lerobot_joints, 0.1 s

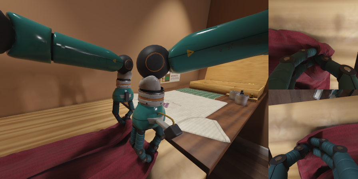R joints 90 38 -86 103 -94 74 145, 398 -34 62, -2 3 -100, -47 88 3, 0, tips 0 -14 145, 12 2 146, -12 4 146. L joints 89 25 -80 57 -92 83 -11, 551 50 64, -3 4 -100, 47 -88 -5, 0, tips 0 11 144, 12 -1 146, -12 -1 146. Torso joints 482. Base. Head 0 14. Camera 201 0 288, 97 0 -24, 0 -100 0
{"right_j1.pos": 89.6, "right_j2.pos": 38.4, "right_j3.pos": -86.4, "right_j4.pos": 103.0, "right_j5.pos": -94.3, "right_j6.pos": 73.9, "right_j7.pos": 145.0, "right_grip.pos": 0, "right_thumb_x.pos": 0.0, "right_thumb_y.pos": -14.3, "right_thumb_z.pos": 145.3, "right_index_x.pos": 11.5, "right_index_y.pos": 1.9, "right_index_z.pos": 145.5, "right_middle_x.pos": -11.5, "right_middle_y.pos": 4.0, "right_middle_z.pos": 146.2, "left_j1.pos": 89.3, "left_j2.pos": 24.5, "left_j3.pos": -79.8, "left_j4.pos": 57.5, "left_j5.pos": -91.7, "left_j6.pos": 82.7, "left_j7.pos": -11.4, "left_grip.pos": 0, "left_thumb_x.pos": 0.0, "left_thumb_y.pos": 11.3, "left_thumb_z.pos": 143.9, "left_index_x.pos": 11.5, "left_index_y.pos": -1.5, "left_index_z.pos": 145.7, "left_middle_x.pos": -11.5, "left_middle_y.pos": -1.4, "left_middle_z.pos": 146.5, "t1.pos": 482.1, "forward.pos": 0.0, "left.pos": 0.0, "turn_left.pos": 0.0, "pan.pos": 0.1, "tilt.pos": 14.0}

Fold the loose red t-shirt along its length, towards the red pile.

{"right_j1.pos": 89.3, "right_j2.pos": 38.3, "right_j3.pos": -86.6, "right_j4.pos": 102.9, "right_j5.pos": -94.5, "right_j6.pos": 73.7, "right_j7.pos": 145.0, "right_grip.pos": 0, "right_thumb_x.pos": 0.0, "right_thumb_y.pos": 12.5, "right_thumb_z.pos": 130.7, "right_index_x.pos": 11.5, "right_index_y.pos": -16.1, "right_index_z.pos": 135.6, "right_middle_x.pos": -11.5, "right_middle_y.pos": -16.3, "right_middle_z.pos": 134.9, "left_j1.pos": 89.1, "left_j2.pos": 24.2, "left_j3.pos": -79.9, "left_j4.pos": 56.9, "left_j5.pos": -91.7, "left_j6.pos": 82.5, "left_j7.pos": -11.7, "left_grip.pos": 0, "left_thumb_x.pos": 0.0, "left_thumb_y.pos": -12.1, "left_thumb_z.pos": 130.8, "left_index_x.pos": 11.5, "left_index_y.pos": 16.2, "left_index_z.pos": 135.3, "left_middle_x.pos": -11.5, "left_middle_y.pos": 19.5, "left_middle_z.pos": 134.3, "t1.pos": 482.1, "forward.pos": 0.0, "left.pos": 0.0, "turn_left.pos": 0.0, "pan.pos": 0.1, "tilt.pos": 13.8}
